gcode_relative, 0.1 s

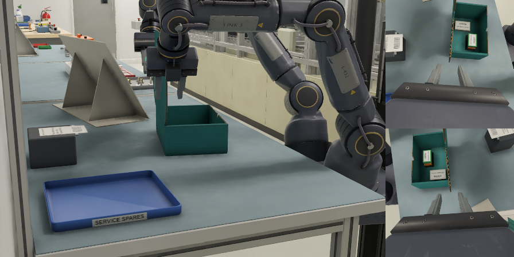R 546 -238 183, -1 56 -83, 100 1 0, 40. L 543 177 182, 0 -56 -83, -100 0 0, 41. Base. Camera 670 1343 397, -15 -96 -25, -99 15 0

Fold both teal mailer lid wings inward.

T1 G91 G1 X-0.6 Y11.0 Z-0.1 A0.0 B0.0 C0.0 S16.2
T2 G91 G1 X0.0 Y-12.1 Z-0.1 A0.0 B0.0 C0.0 S15.5
